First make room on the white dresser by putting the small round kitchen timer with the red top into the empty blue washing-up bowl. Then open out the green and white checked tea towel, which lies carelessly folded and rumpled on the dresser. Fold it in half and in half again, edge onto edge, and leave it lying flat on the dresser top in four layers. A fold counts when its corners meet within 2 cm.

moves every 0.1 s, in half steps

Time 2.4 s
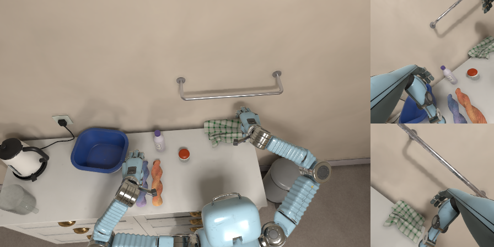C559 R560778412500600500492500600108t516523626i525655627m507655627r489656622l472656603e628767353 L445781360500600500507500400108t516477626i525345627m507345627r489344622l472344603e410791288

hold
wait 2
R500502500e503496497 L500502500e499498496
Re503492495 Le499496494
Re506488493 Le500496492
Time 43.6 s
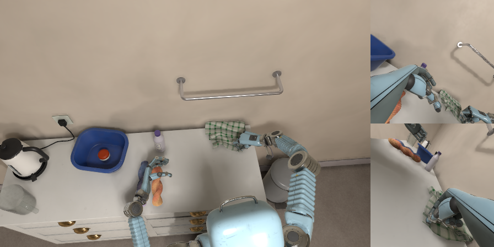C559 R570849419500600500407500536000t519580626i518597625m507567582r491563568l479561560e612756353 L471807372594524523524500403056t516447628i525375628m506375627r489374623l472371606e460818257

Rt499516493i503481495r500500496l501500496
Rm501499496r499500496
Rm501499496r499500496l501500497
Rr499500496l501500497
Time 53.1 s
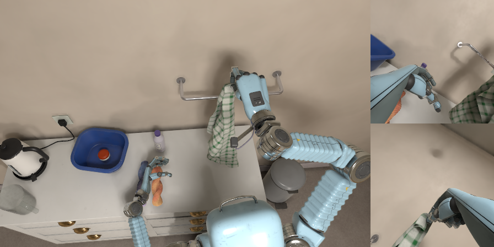C559 R534665385484577562481436574000t518579626i518595626m507566581r491564558l478562551e617688328 L471807373594524523524500403056t516447628i525375628m506375627r489374623l472371606e461819257

hold
hold
hold
hold
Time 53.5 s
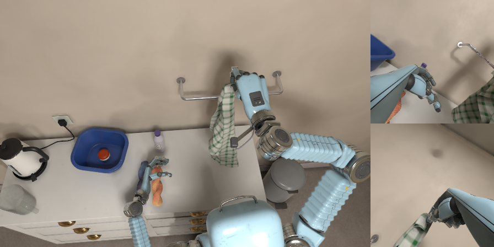C559 R534665385484577562481436574000t518579626i518595626m507566581r491564558l478562551e617688328 L471807373594524523524500403056t516447628i525375628m506375627r489374623l472371606e461819257

hold
hold
hold
hold
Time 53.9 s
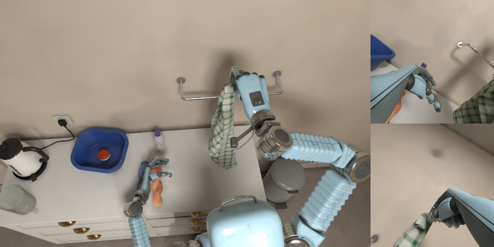C559 R534665385484577562481436574000t518579626i518595626m507566581r491564558l478562551e617688328 L471807373594524523524500403056t516447628i525375628m506375627r489374623l472371606e461819257

hold
hold
hold
hold
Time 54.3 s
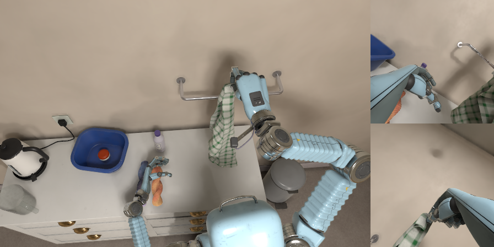C559 R534665385484577562481436574000t518579626i518595626m507566581r491564558l478562551e617688328 L471807373594524523524500403056t516447628i525375628m506375627r489374623l472371606e461819257

hold
hold
hold
hold
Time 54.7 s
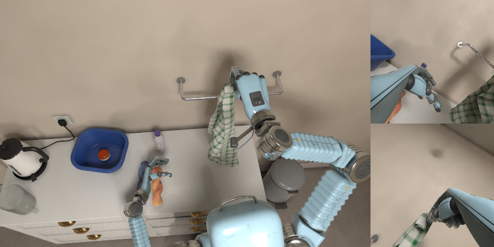C559 R534665385484577562481436574000t518579626i518595626m507566581r491564558l478562551e617688328 L471807373594524523524500403056t516447628i525375628m506375627r489374623l472371606e461819257

hold
hold
hold
hold
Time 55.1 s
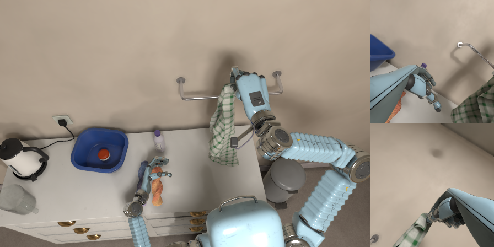C559 R534665385484577562481436574000t518579626i518595626m507566581r491564558l478562551e617688328 L471807373594524523524500403056t516447628i525375628m506375627r489374623l472371606e461819257

hold
hold
hold
hold
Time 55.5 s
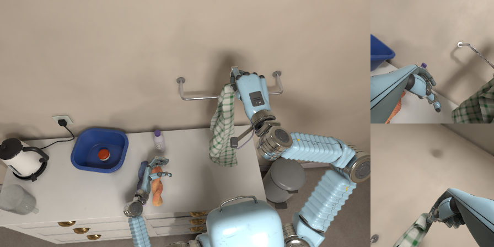C559 R534665385484577562481436574000t518579626i518595626m507566581r491564558l478562551e617688328 L471807373594524523524500403056t516447628i525375628m506375627r489374623l472371606e461819257

hold
hold
hold
hold
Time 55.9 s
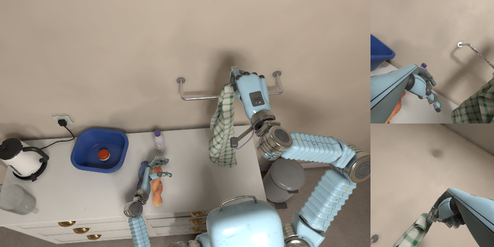C559 R534665385484577562481436574000t518579626i518595626m507566581r491564558l478562551e617688328 L471807373594524523524500403056t516447628i525375628m506375627r489374623l472371606e461819257

hold
hold
hold
hold
